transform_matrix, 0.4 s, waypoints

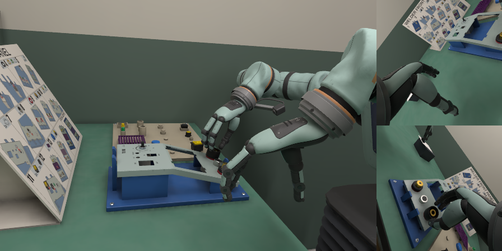R 499 -148 63, 25 3 -97, 82 52 23, 32, tips 10 17 104, 21 61 105, 5 61 105. L 503 132 103, 0 0 -100, -99 15 0, 81, tips 13 10 103, 17 -88 105, 3 -88 105. Base. Camera 661 447 294, -15 -94 -29, -99 13 7
right matrix: -0.511 0.822 0.251 0.499 0.853 0.521 0.031 -0.148 -0.105 0.230 -0.967 0.063; gripper: 0.032; thumb: 0.010 0.017 0.104; index: 0.021 0.061 0.105; middle: 0.005 0.061 0.105
left matrix: -0.149 -0.989 0.003 0.503 -0.989 0.149 -0.004 0.132 0.004 -0.004 -1.000 0.103; gripper: 0.081; thumb: 0.013 0.010 0.103; index: 0.017 -0.088 0.105; middle: 0.003 -0.088 0.105
base: 0.000 0.000 0.000

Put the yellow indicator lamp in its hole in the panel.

right matrix: -0.512 0.822 0.251 0.497 0.853 0.522 0.031 -0.148 -0.106 0.230 -0.967 0.070; thumb: 0.012 0.017 0.104
left matrix: -0.149 -0.989 0.003 0.504 -0.989 0.149 -0.004 0.132 0.004 -0.004 -1.000 0.103
